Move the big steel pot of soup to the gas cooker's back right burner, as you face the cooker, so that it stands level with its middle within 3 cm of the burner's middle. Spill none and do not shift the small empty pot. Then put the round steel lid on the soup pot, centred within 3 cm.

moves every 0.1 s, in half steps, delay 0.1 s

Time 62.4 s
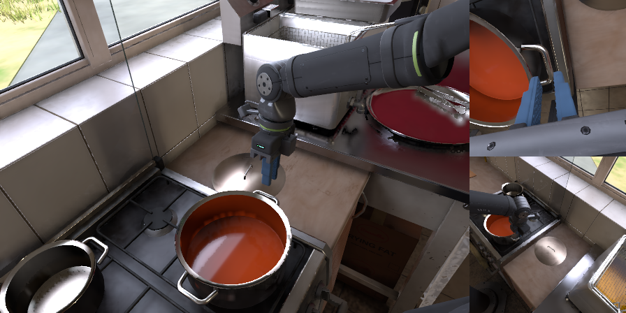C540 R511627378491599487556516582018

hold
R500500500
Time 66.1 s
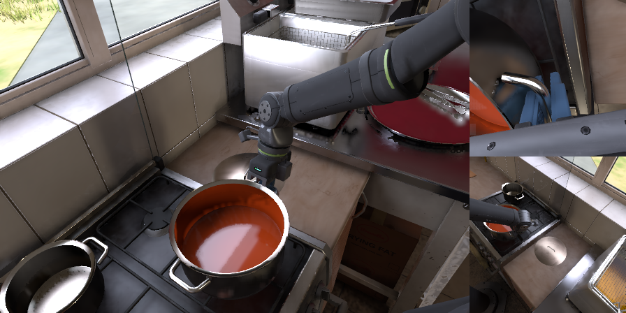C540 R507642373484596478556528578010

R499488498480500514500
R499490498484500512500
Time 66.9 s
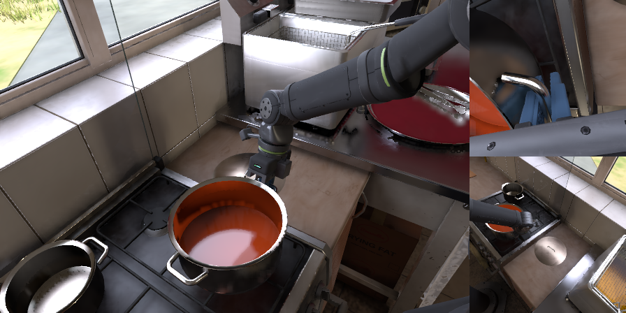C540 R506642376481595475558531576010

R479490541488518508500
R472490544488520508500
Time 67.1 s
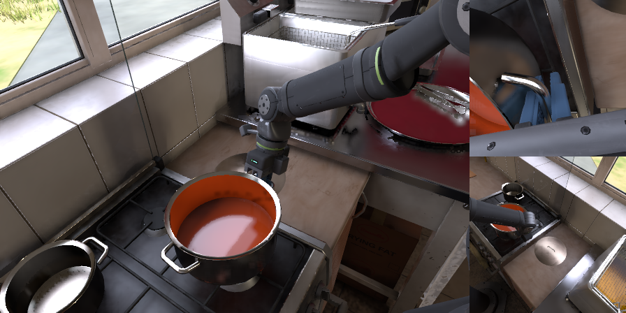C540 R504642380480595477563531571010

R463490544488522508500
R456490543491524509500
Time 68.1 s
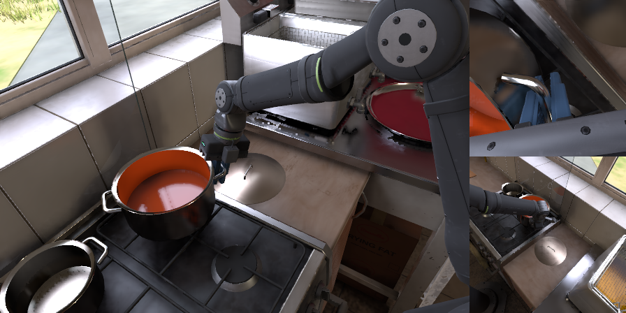C540 R476642394475596486589529536010

R461498496494508516500
R471504496494504516500
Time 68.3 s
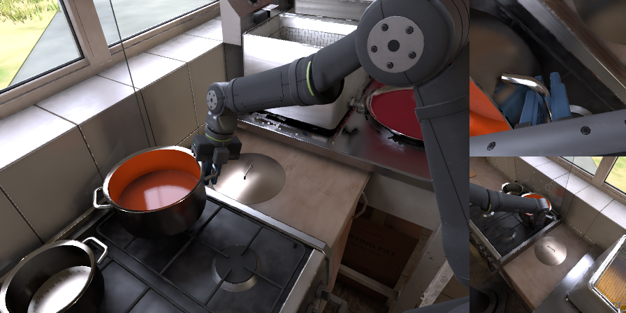C540 R472643394474596488590529532010

R488508497
R495512498495500513500
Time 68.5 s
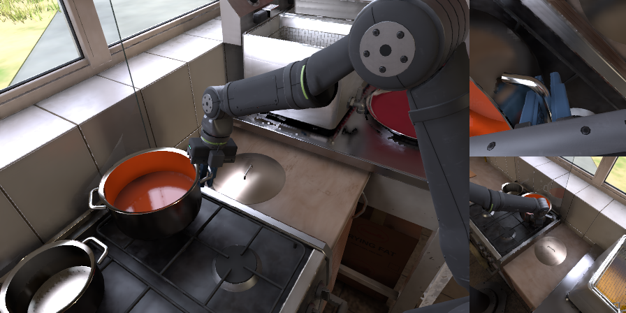C540 R471645394473595487590530532010

R499512498
R499510498498500510500
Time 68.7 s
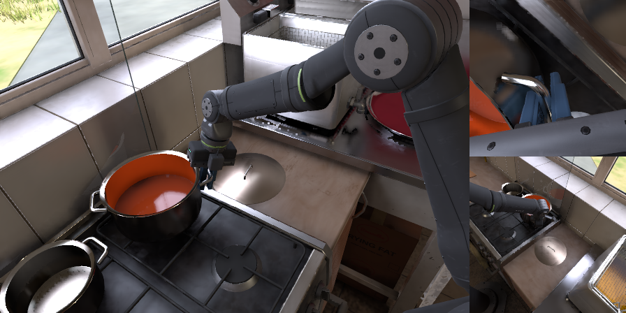C540 R471648394475596488591528531010

R503508501499498503500
R505506502503500496500
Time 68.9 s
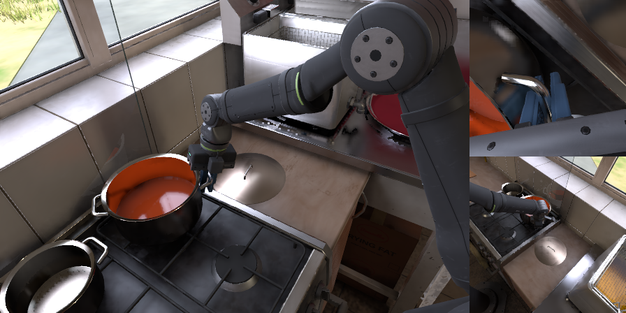C540 R471649394476597490591526532010

R511508499502500490500
R511508499500500487500
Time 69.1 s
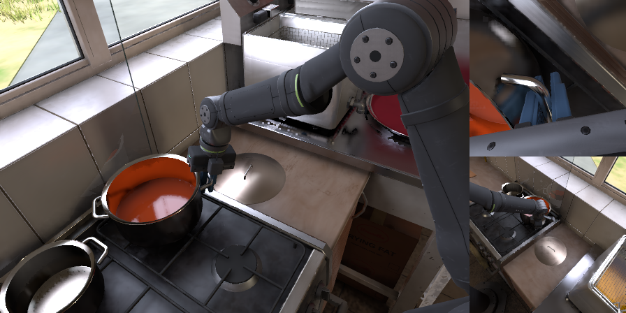C540 R471650394478597491591524533010

R507506501501500488500
hold
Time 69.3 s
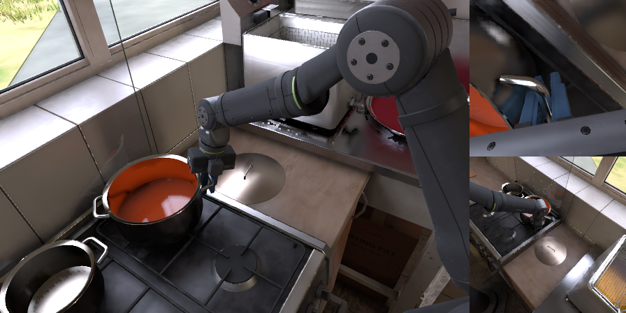C540 R472651394482598492592520533010

hold
R500512500508502489515
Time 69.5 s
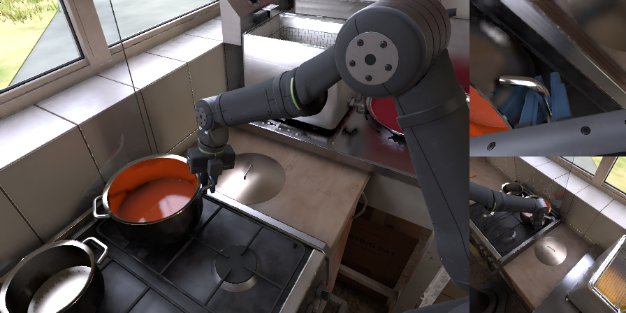C540 R472651394483598492592519533010

R500512500508502489507
hold
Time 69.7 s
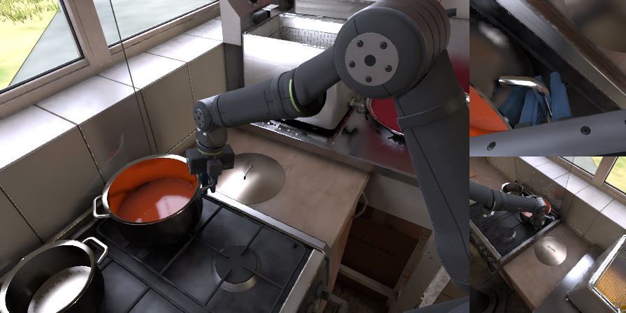C540 R472651394486599496593514533011

hold
R499504498
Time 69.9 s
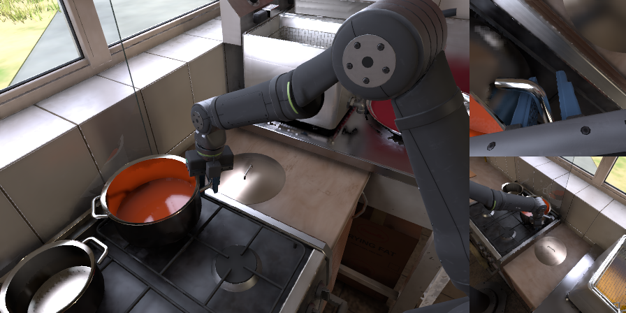C540 R472652394487599495593514533018

hold
hold
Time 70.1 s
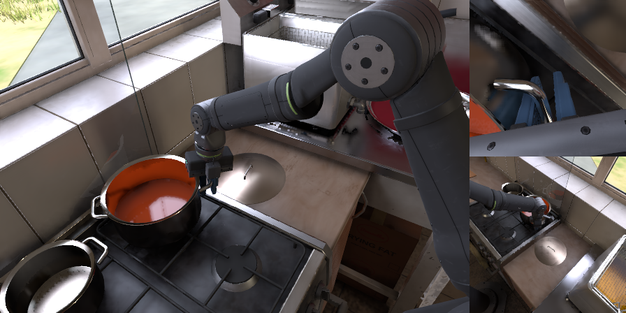C540 R472652394487599495593514533017

hold
hold
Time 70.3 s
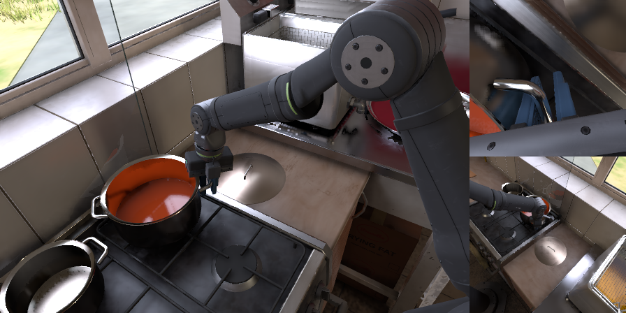C540 R472652394487599495593514533017

R503488501
R505472502
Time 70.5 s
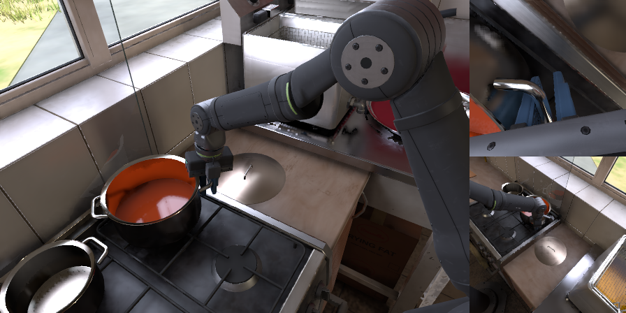C540 R472651394487599495593514533017

R508448503
R511430504
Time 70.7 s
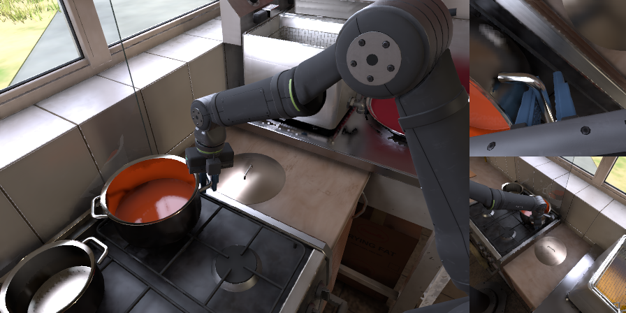C540 R473647394487599495593514533017

R513416505
R516420510
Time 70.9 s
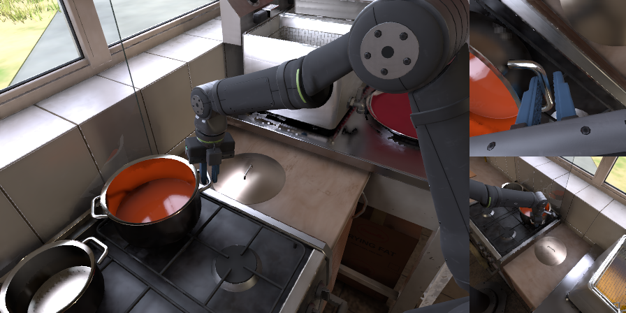C540 R474638395487599496593514533018

R523432525501510497500
R531458538500520496500
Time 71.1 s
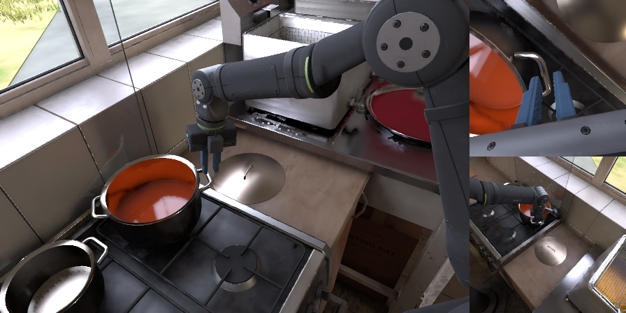C540 R477630397487599496594513531017

R537488551499530494500
R542510560499534494500
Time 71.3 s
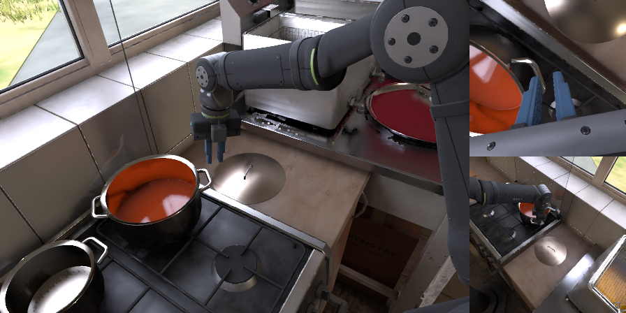C540 R481628402489599497597511521017

R539530559499536494500
R538542557499538494500
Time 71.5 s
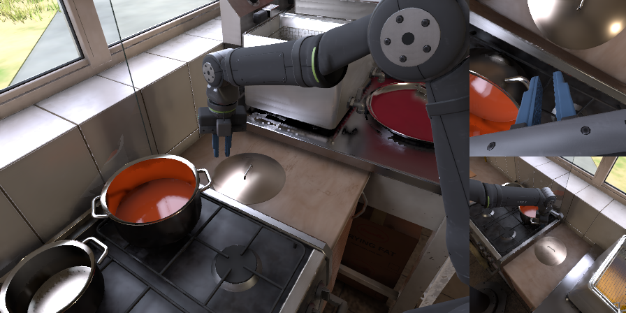C540 R485631409491600498599509508017

R537552555501538493500
R535554552501538493500
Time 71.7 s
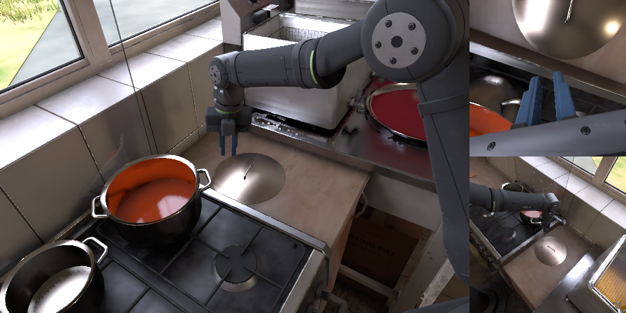C540 R489636414493600499600507494017

R535554552499538494500
R535552550499536494500
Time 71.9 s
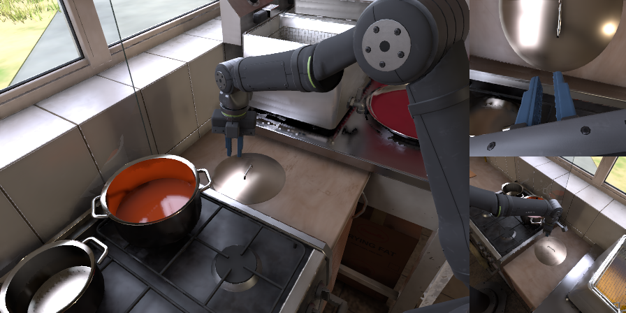C540 R492642420496600500598504480017

R534550548501534493500
R528542540502530495500
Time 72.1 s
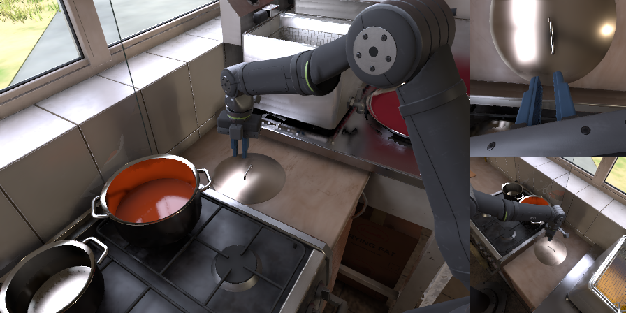C540 R496647425498600500595502468017

R521532530500522496500
R513520518501512497500
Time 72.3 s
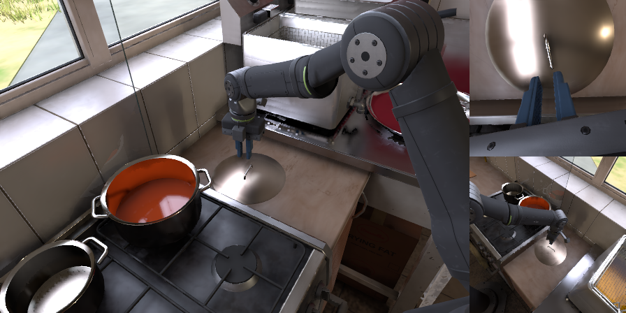C540 R498651428500600500591500460017

R506510508500506500500
hold
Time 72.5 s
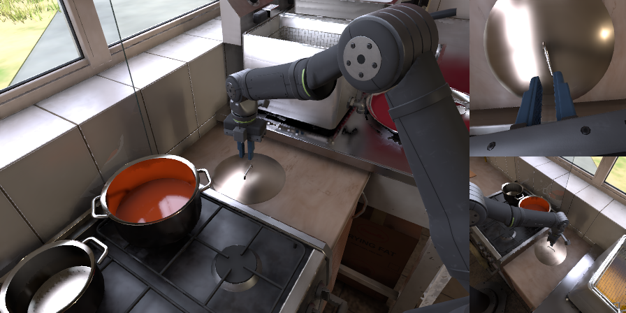C540 R499652429500600500590500457017

R500500500500500500500
hold
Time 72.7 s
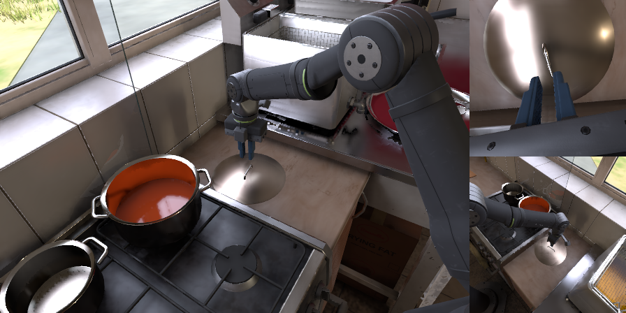C540 R499652429500600500590500457017

R500500500500500500515
R500506500500498500500
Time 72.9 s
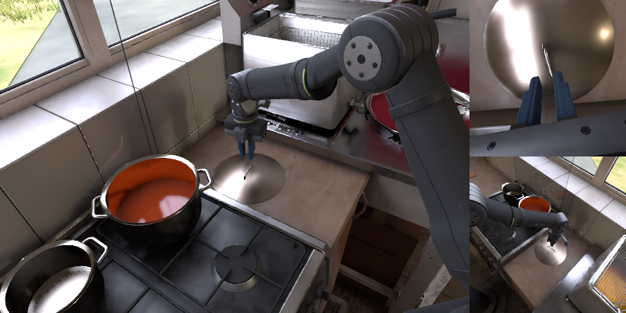C540 R499652429500600500590500457017

R500514500
R502528499500496500500
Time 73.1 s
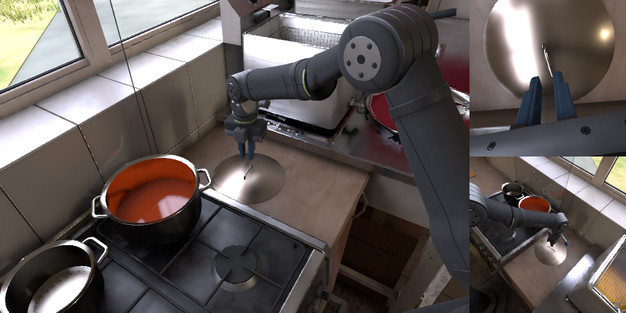C540 R499653429500600500591500458027

R504538500500494500500
R504540500500494500500
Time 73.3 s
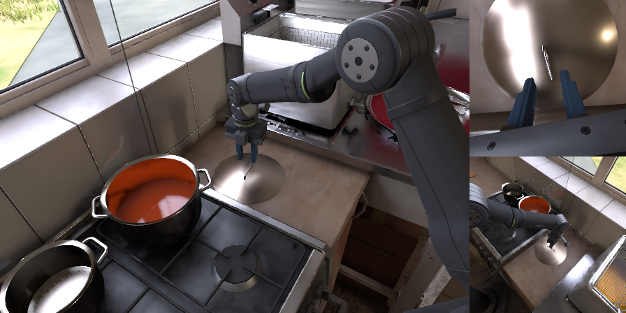C540 R499656429500600500591500459032

R502536499
R500532500
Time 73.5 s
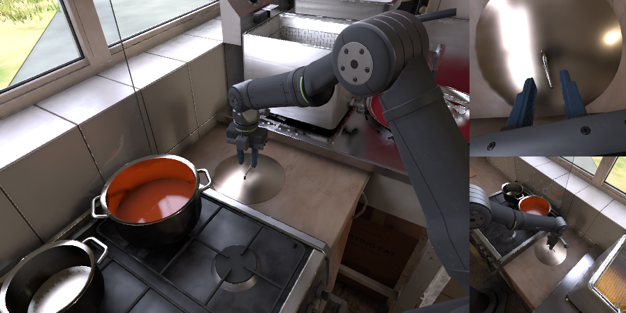C540 R500661429500600500592500461032

R500532500
R500524500
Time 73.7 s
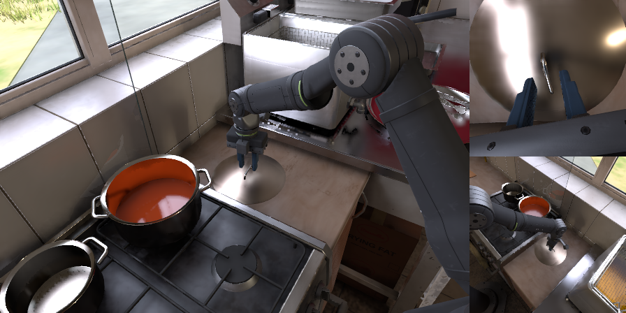C540 R500665429500600500592500461032

R500518500
hold
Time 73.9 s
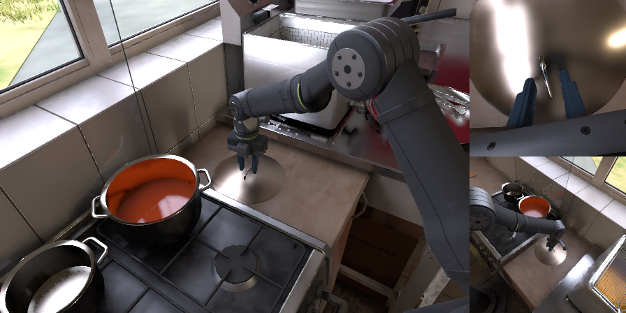C540 R500666430500600500592500461032

hold
R500500500
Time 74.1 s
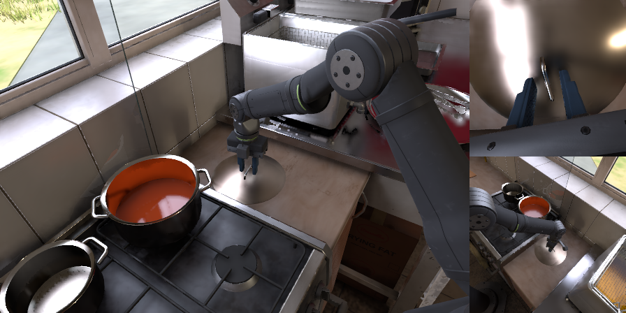C540 R500667430500600500592500461032

hold
R500500500500500500468
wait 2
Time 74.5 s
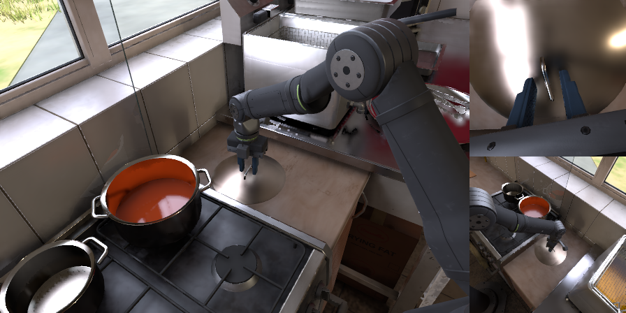C540 R500667430500600500592500461032

hold
hold
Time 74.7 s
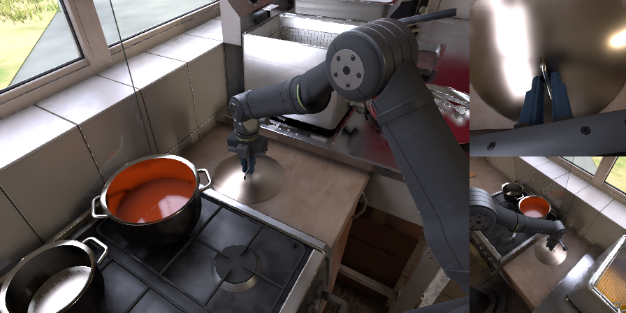C540 R500667430500600500592500461006

hold
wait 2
R500492500
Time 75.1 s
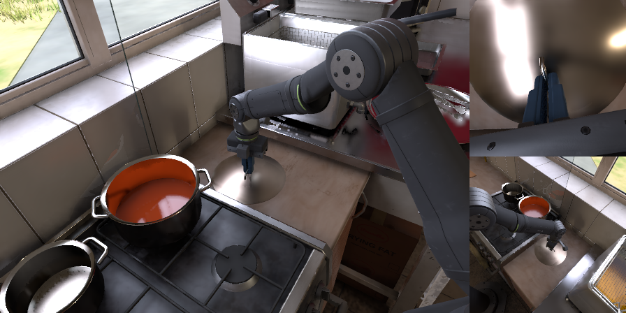C540 R500667430500600500592500461006

R500480500
R500456500
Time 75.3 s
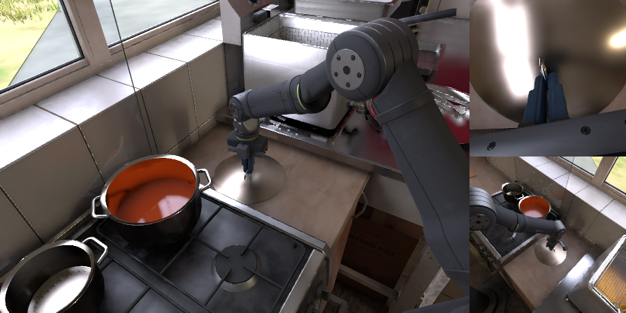C540 R500665429500600500592500461006

R500440500
R500428500
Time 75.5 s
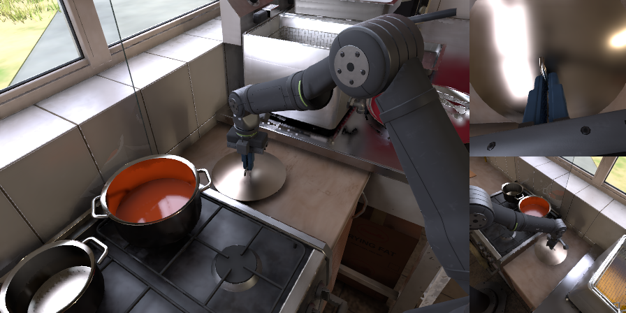C540 R500659429500600500592500461006

R500434500
R500448500
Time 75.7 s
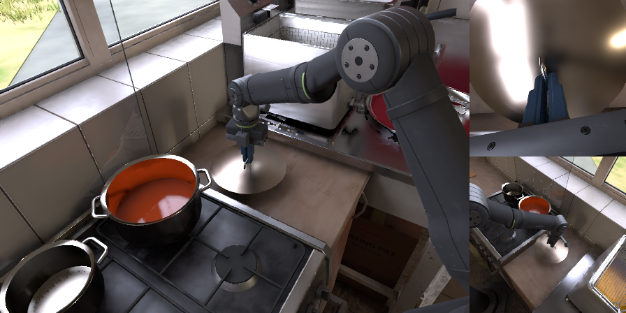C540 R500652429500600500592500461006

R498470501
R498484501
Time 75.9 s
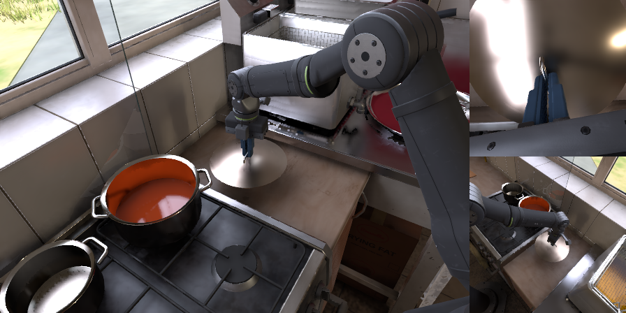C540 R500649429500600500592500461006

hold
hold
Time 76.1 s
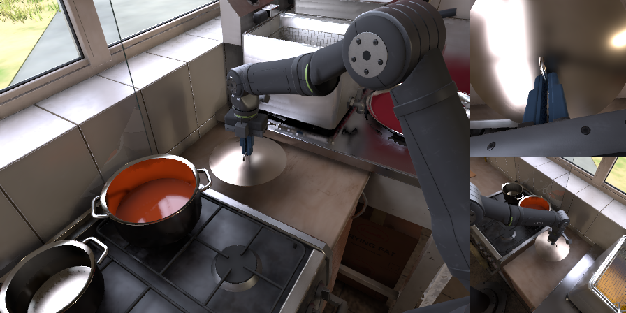C540 R500648429500600500592500461006

hold
R499486498
R498472496
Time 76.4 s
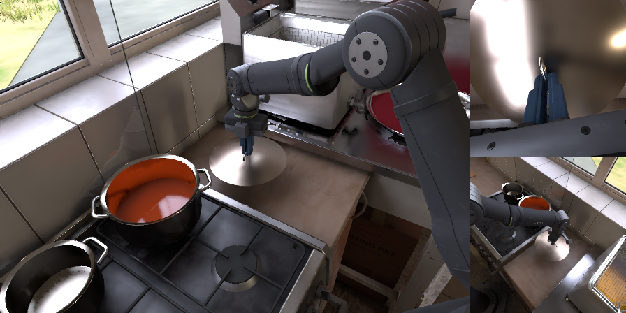C540 R500647429500600500592500461006

R496444495
R491424495
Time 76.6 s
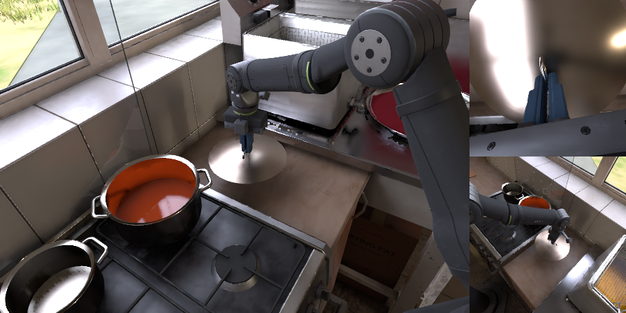C540 R499643429500600500592500461006

R484404490
R476402482500498500500
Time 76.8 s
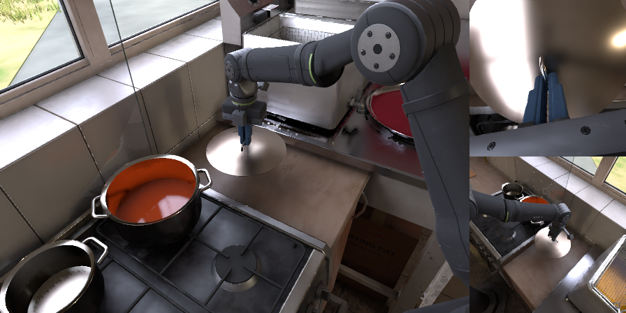C540 R498633428500600500592500461006

R461412468500494500500
R442430457500488500500
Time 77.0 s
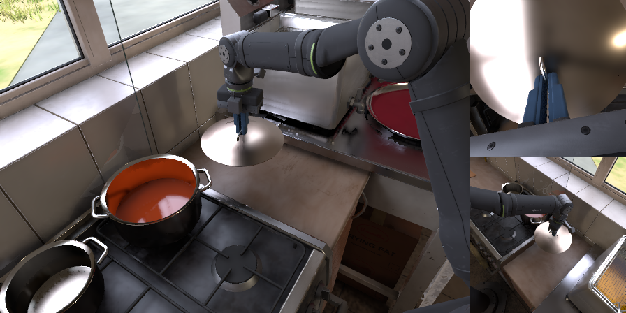C540 R494623425500600500593500463006

R425456445500484500500
R417478437500482500500
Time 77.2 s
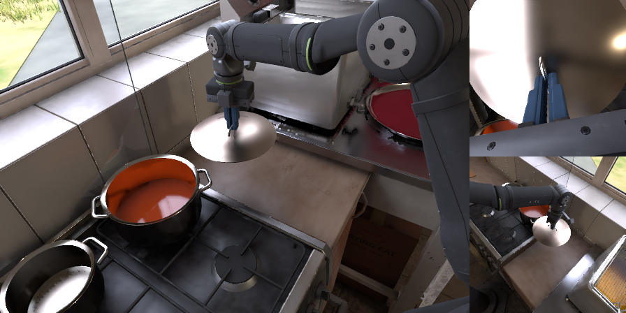C540 R487618419500600500595500468006

R414494434500480500500
R415500436500480500500
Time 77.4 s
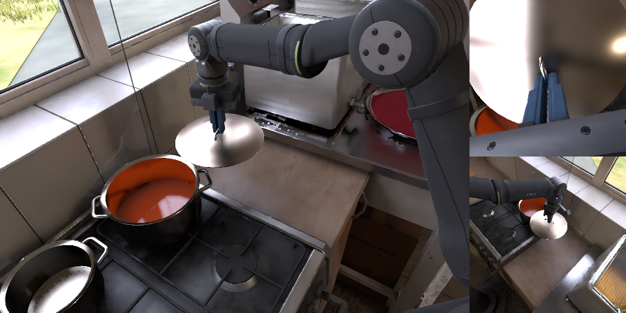C540 R478617413500600501597500475006

R411502433500480500500
R414502434500482500500
